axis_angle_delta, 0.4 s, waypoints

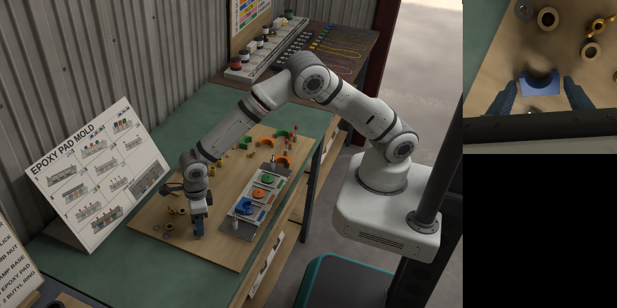R 531 379 38, -1 0 -100, 58 -81 0, 70. Base. Camera 96 1122 986, 31 -71 -63, -92 -40 0

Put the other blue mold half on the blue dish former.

position: 0.0 0.0 0.0; gripper: 5.0
